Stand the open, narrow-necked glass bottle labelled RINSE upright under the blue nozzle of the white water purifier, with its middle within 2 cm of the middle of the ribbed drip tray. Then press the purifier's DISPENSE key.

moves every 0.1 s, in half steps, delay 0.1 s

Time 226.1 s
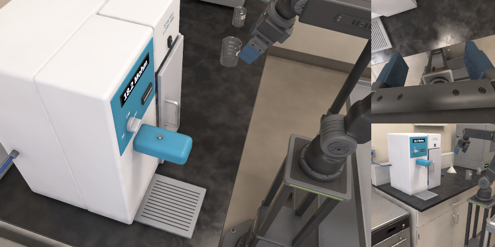C550 R545626421462590519539496592094

hold
R494508503502502502500
R483520509506504505500
R470536520509504511500
R457552530513504517500
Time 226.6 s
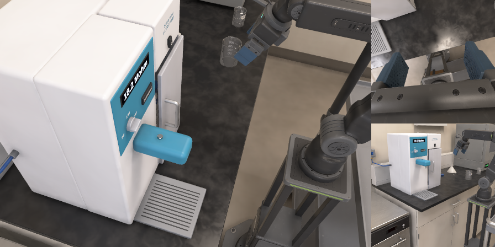C550 R541630423459588523541495591094

R448564542514504519500
R442570549514502521500
R441574555514500523500
R445574559514498523500
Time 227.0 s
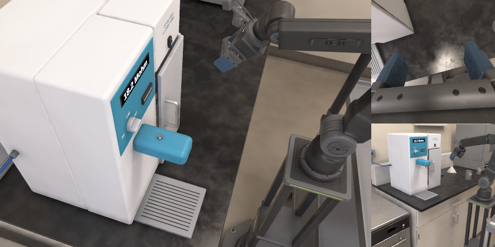C550 R530645433447578533543492590094

R444574561512496521500
R442572561510494521500
R441572559508492521500
R437570555508488523500
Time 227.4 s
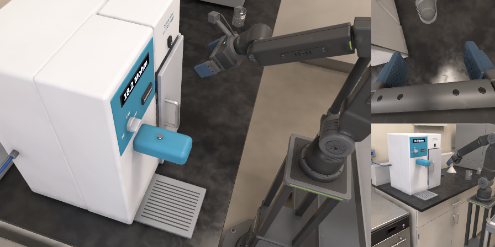C550 R517660445434567535540491591094

R431570550506486523500
R426568544504484522500
R427564536500484522500
R431558526500484520500
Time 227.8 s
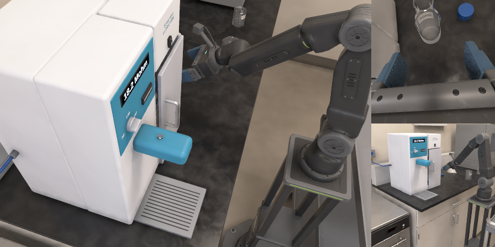C550 R502675454421554529531495595094

R442544519499486516500
R459530512499490510500
R477516508499496506500
R492508503
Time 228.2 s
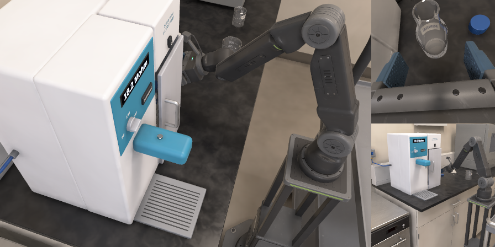C550 R493682457415548522524498597094

hold
hold
R498500500500498500500
R486508503500496502500
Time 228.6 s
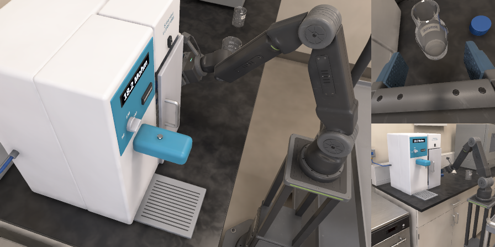C550 R493682457415548522524498597094

R471520508500496504500
R453534510499494506500
R439540511499492508500
R441540511499492508500
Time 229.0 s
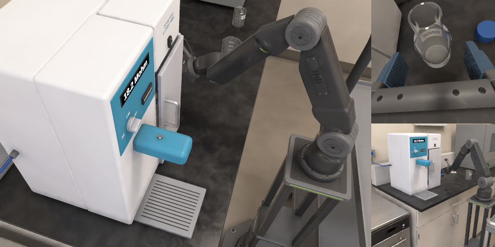C550 R483688459412544518520499598094

R453534510499492508465
R465524507
R474518504500498502500
R486510501
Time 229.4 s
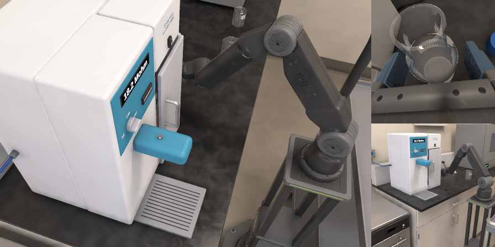C550 R475694461410541514516500599094

R496502502
hold
hold
hold
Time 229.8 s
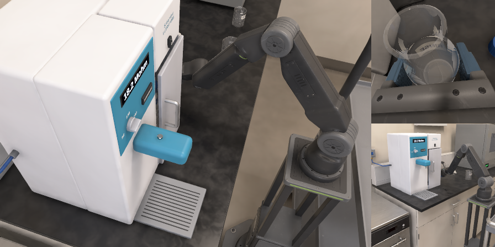C550 R474694461410541514516500599070

hold
hold
R504484500500498500500
R512468499500496500500
R535450495500488500500
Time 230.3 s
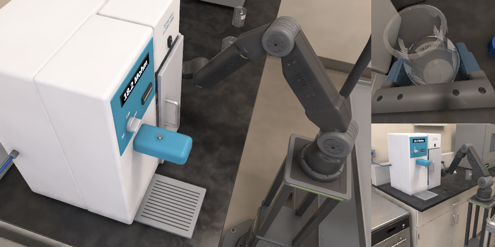C550 R475691461410541513514500599070

R557442487500480500500
R574442474500472502500
R584448463500466502500
R584454453500462500500
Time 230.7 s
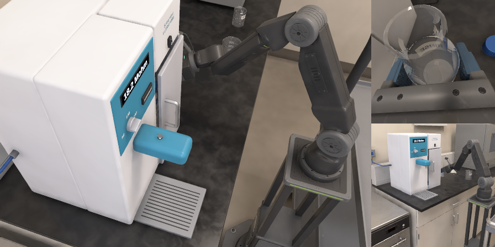C550 R490680456409541496496500600070

R581460445500460500500
R576464438500460500500
R570466432500460500500
R565466425500460500500
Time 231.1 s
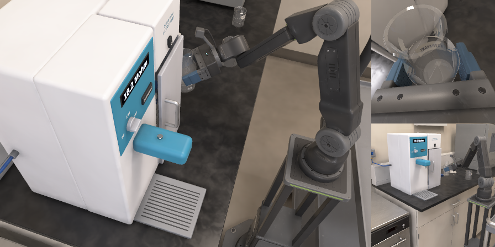C550 R506672443414541471468500595070

R559468419498460500500
R554470410498462500500
R550472404500462502500
R543474397500462502500
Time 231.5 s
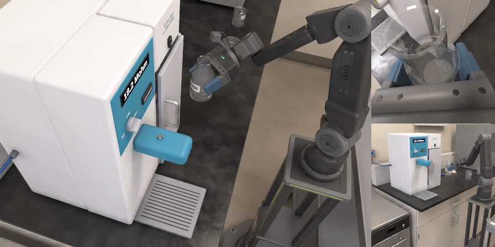C550 R518666425425541449444500583070

R536478391498462500500
R526482386498464500500
R518486385500468500500
R508490386500474500500
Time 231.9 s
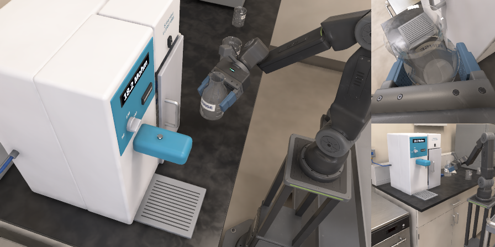C550 R524662401440541431425500566070

R498496385500478500500
R488504389498484502500
R477514392498488502500
R467522397
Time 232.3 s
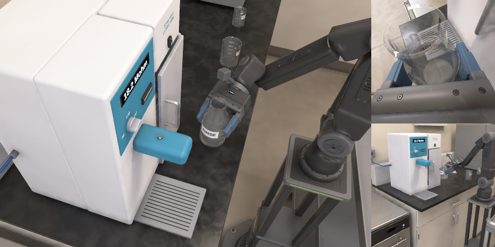C550 R522663378449541424417500556070

R458530402500500500500
R449540413500508500500
R444548423500512500500
R447550439500516500500
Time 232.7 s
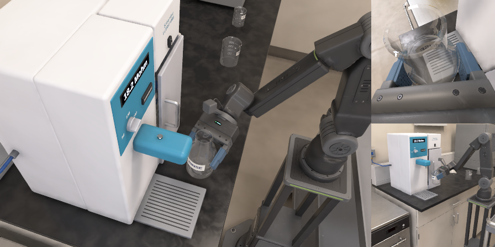C550 R511671359446541426419500559070

R454546454500516500500
R466538471500512500500
R477526484500510500500
R489514493
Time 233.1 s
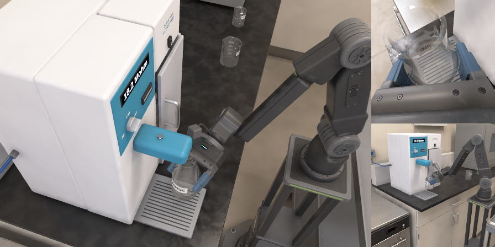C550 R504680352440541431425500566070

hold
hold
hold
R494506497500502500500
R489518493500506500500
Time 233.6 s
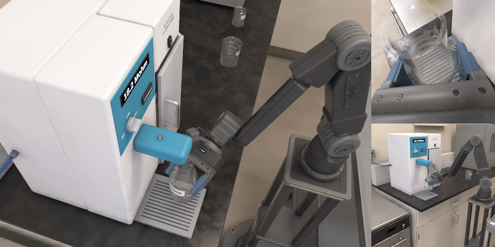C550 R503681352439541432426500567070

R483532490500508500500
R481538490500510500500
R481534490500510500500
R484528495500508500500
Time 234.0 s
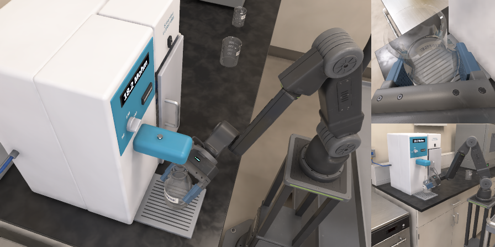C550 R499688350434541437431500572070

R488522497500506500500
R494516499
R498510500
hold
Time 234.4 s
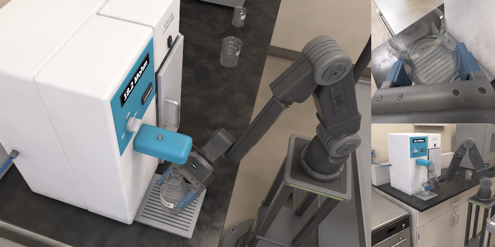C550 R497691349433541438433500574070

hold
R500502500500500502524
hold
hold
R500502500500500500500
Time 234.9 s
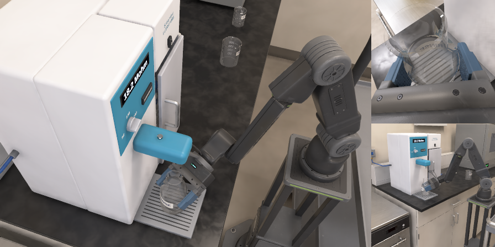C550 R497692349432540438433500574082

hold
hold
hold
hold
R509492509
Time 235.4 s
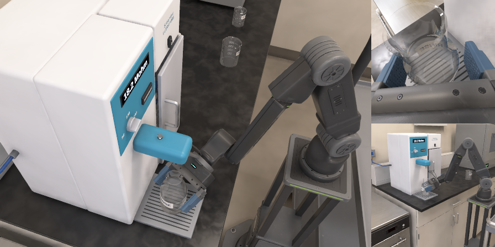C550 R498692349432541438433500574094

R520480520500504498500
R528456528499510494500
R529434531497516492500
R530414525497520490500
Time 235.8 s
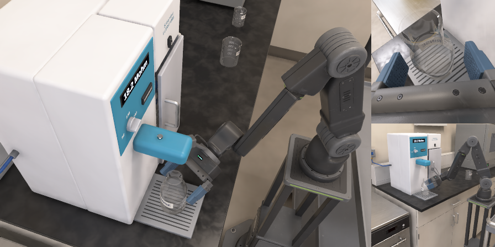C550 R503683354430542442438503578094

R531402515497522490460
R530396507497522490460
R528396500499522492460
R526396498501524494460
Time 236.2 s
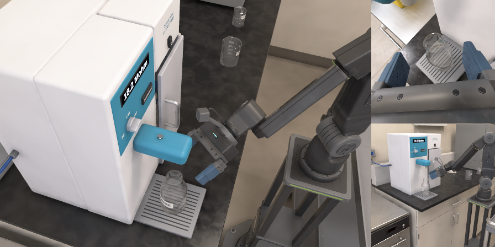C550 R509661356425547454452509587080

R524400498502524496460
R518420500504520496460
R510444501504514496460
R504456502502514500460
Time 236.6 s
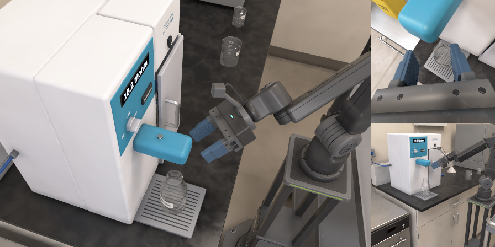C550 R513644356420550466465508594044

R504456504502514500460
R501452506504518500465
R491442509506524501500
R477434516506532503500
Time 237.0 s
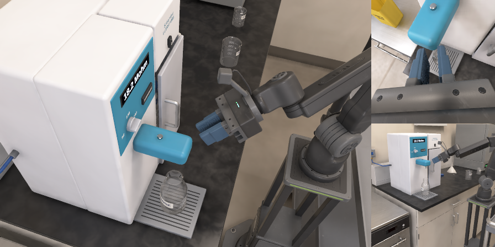C550 R513633358416550479479505598008

R458440522506536503500
R444454525506536501500
R429474526506530501500
R427486526504522500500
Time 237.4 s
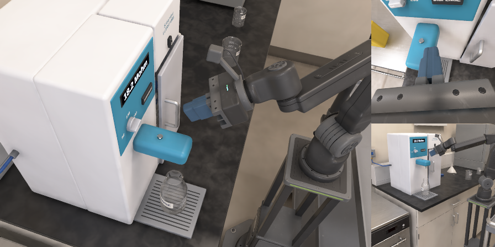C550 R501623363414550503503501600000

R442496521502512500500
R463498513
R484500505500502502500
hold
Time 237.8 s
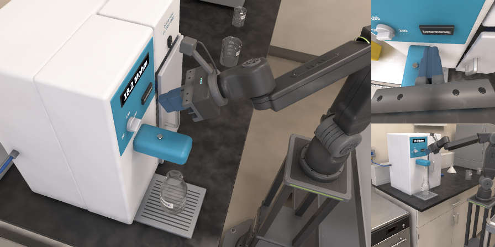C550 R493623366414550508509500600000

hold
hold
R490500505
R479500508
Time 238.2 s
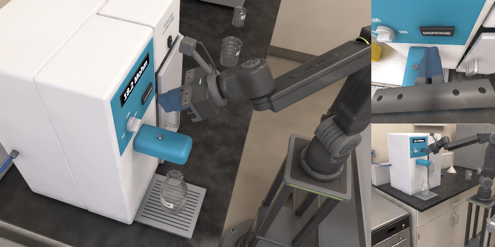C550 R492623366414550508510500600000

R475502508
R479500506
R484500505
R488500505
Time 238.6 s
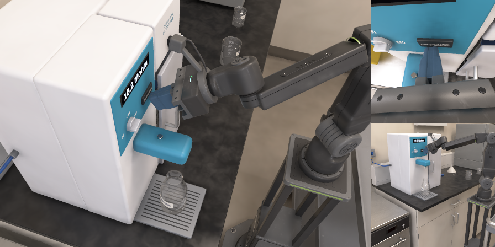C550 R487623367414550508510500600000

R492498503
hold
hold
R512496499500500500540
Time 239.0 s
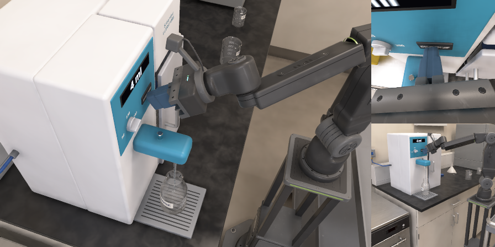C550 R487623368414550508509500600000

R530494497500500500540
R557490491500500500540
R577490487500500500540
R585488487500500500540
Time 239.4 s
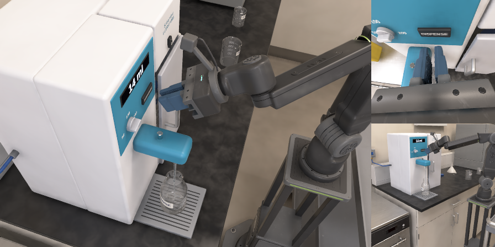C550 R498621366414550508509500600018

R581490489500500500540
R563492489500500498540
R541494493500500498540
R520498496500500500540
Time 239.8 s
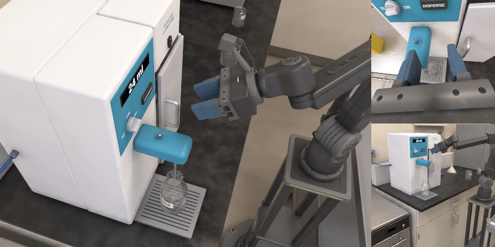C550 R511619364414550508509500600054

R506500499500500500540
hold
hold
hold
